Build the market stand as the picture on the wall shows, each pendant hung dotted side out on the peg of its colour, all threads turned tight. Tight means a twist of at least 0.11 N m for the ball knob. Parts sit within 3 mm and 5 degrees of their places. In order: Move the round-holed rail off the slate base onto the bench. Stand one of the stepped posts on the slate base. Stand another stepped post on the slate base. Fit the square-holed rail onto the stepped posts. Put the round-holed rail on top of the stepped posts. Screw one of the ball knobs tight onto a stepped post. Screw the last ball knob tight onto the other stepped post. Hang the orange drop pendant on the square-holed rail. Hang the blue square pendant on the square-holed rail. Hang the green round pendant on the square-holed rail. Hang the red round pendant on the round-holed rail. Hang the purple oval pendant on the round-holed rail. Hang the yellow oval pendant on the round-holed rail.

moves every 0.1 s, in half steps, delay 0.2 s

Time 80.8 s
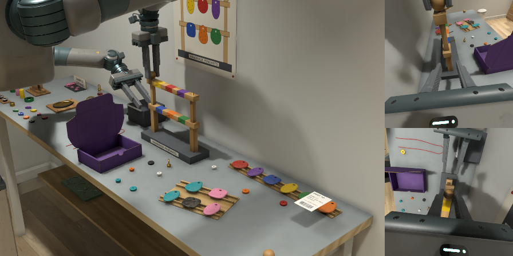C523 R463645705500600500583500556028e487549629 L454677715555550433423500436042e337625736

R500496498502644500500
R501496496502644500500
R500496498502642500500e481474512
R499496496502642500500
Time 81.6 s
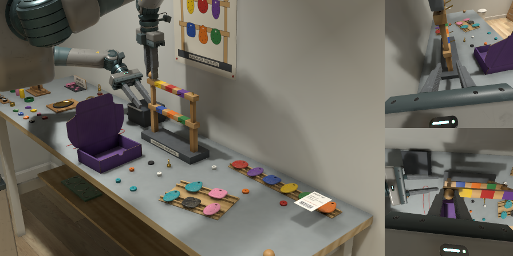C523 R463645705501600501547500412028e482539631 L454677715555550433423500436042e337625736

R499496496502642500500
R499496496502636500500
R499496496502596500500
R498496498500552500500
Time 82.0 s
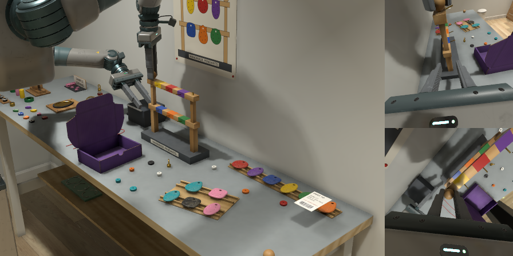C523 R463645705501600501466501406028e478535633 L454677715555550433423500436042e337625736

hold
hold
hold
hold
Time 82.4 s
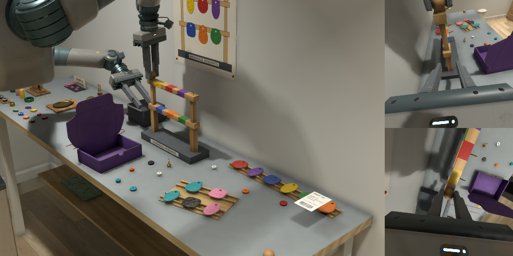C523 R463645706501600500438501422028e476532634 L454677715555550433423500436042e337625736

R497498495
R497498495500500500510
R497498495500500500509e504512501
Re504510499
R499498496
